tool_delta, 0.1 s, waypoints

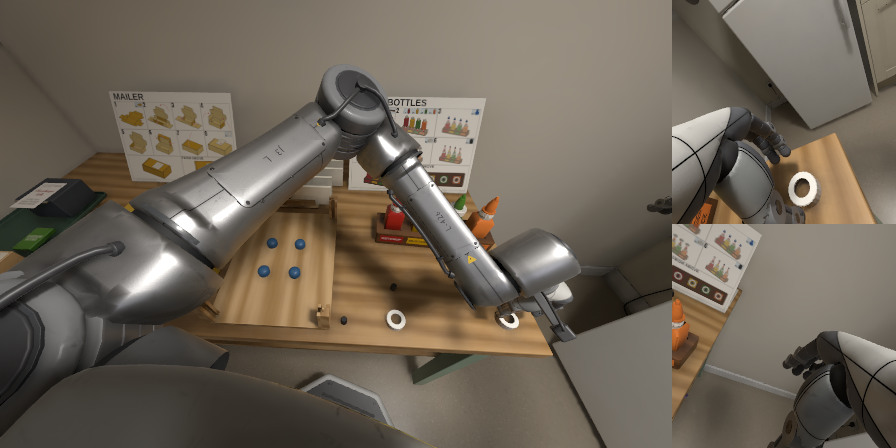R 571 285 234, 0 100 0, 33 0 94, 104, tips 9 -10 133, 25 112 135, 6 113 135, -11 113 131. L 385 478 176, 0 100 0, -98 0 -19, 60, tips 12 -13 134, 25 -89 135, 6 -89 135, -11 -44 72. Base. Camera 532, 0 75 66, 100 0 0

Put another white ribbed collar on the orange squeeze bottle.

R500500500500500500500m500500500 L499501511501500499500t500500500m500500500r500500500 B500499500
